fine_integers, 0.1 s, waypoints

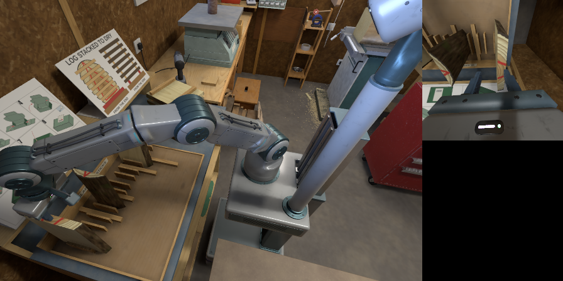R 633 401 290, 27 -1 -96, -4 100 -2, 50. Base. Camera 160 547 844, 14 -67 -73, -97 -23 2
63298,40098,28965,-621,28724,-279,5004,0,0,0

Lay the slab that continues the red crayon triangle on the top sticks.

63477,41688,28865,-259,28550,-98,5004,2,0,9
